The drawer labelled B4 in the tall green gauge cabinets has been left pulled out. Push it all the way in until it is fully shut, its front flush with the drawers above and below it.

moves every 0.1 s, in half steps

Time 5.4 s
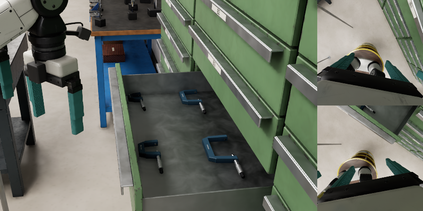C528 R449606433500600500580500441110e390581382 L400606472500600500580500441110e326580453

R498500498500500500460 L498500498
R504512512502506498460
R512530533503518494460
R519544550505528491500
R520554560507532489460
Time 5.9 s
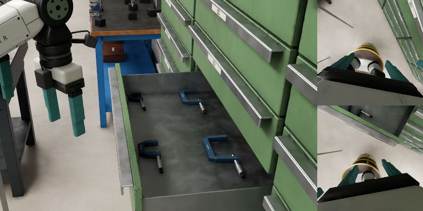C528 R452614441505600502570498429072e391581383 L400606472500600500580500441110e326580453

R521558564509534489460
R521560566509534489460
R521560566508534487460
R523560566508534487476
R525558565509534489500
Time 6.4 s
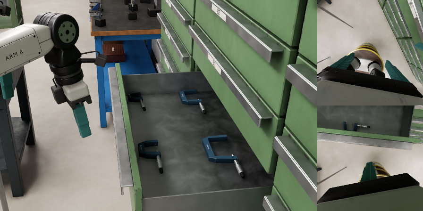C528 R459630459516599505543497410000e394580387 L400606472500600500580500441110e326580453

R529556565509534489500
R532550558507532489500 L498498498
R535540548507528489500
R535528534507522491500
R531514522505518493500
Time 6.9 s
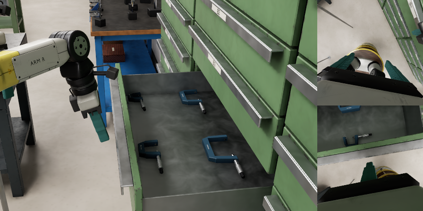C528 R468642472526597504518499402000e404581394 L400606472500600500580500441110e326580453

R532504512503512494500
R533500506
R545500504501500494500
R568500509502500488500
R584500511504500483500
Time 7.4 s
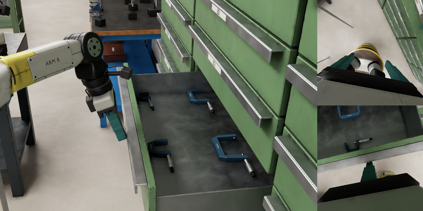C528 R481642475533594505515500401000e410582398 L400606472500600500580500441110e326580453

R590500512504498483500
R590500512502500484500
R590500512502500484500
R590500512502500484500
R588500512504500483500
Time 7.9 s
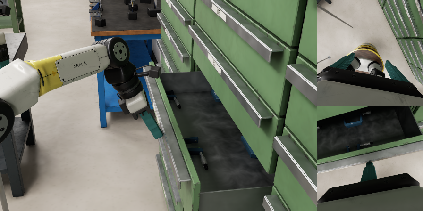C528 R506643479546589506515500401000e420586404 L400606472500600500580500441110e326580453

R588500512504498483500
R586500511502498484500
R588500510502500484500
R588500512504500485500
R582500511504500485500
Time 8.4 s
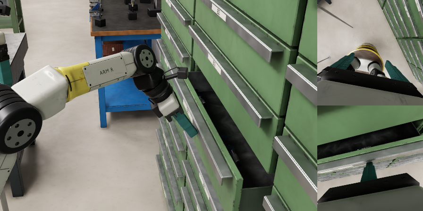C528 R530643483558581509515500401000e430591410 L400606472500600500580500441110e326580453

R576500510502500486500
R562500508501500490500e539524517
R545500506501500494500
R531498504
R518498502
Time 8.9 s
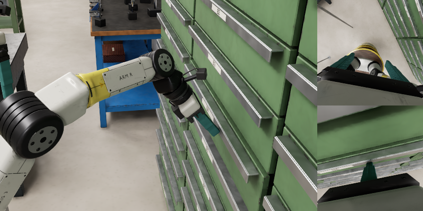C528 R544643485563577510515500401000e438596415 L400606472500600500580500441110e325580453

R512498500
R506498499
R504498499
R502498502
R504498501
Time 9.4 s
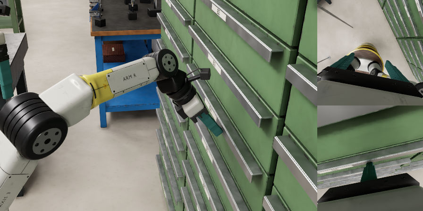C528 R545643485563577509515500401000e440598416 L400606472500600500580500441110e325580453

hold
hold
R486498498500500498540
R463496495500500498540
R430486489502500498540
R409476486502500498540
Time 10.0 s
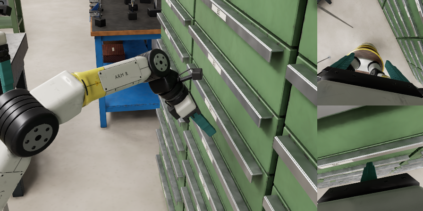C528 R538643484564577510515500401004e434593413 L401606472500600500580500441110e326580453

R403472485500500500540
R407474486498500502540
R421476486500500502540
R438480490500500502540
R459486493500500500526
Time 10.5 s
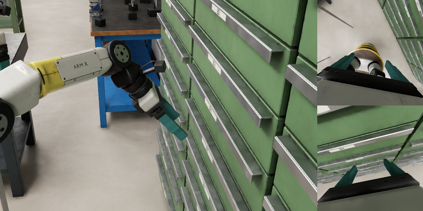C528 R516636480564576510515500401104e419585404 L400606472500600500580500441110e326580453

R475490497
R488494498
hold
hold
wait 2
R496498499
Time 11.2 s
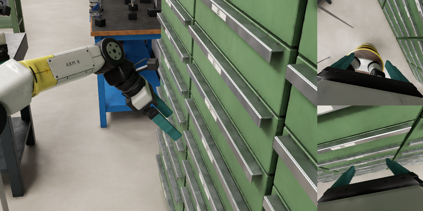C528 R513635480564576510515500401110e417585403 L400606472500600500580500441110e326580453

R496496497
hold
hold
hold
hold
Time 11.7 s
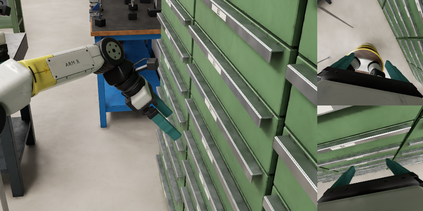C528 R513635480564576510515500401110e416584402 L400606472500600500580500441110e325580453

hold
hold
hold
hold
hold
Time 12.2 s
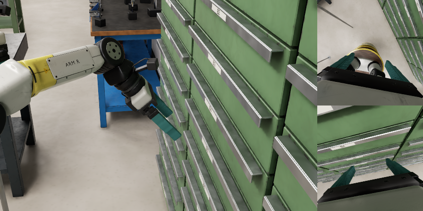C528 R513635480564576510515500401110e416584402 L400606472500600500580500441110e326580453

done
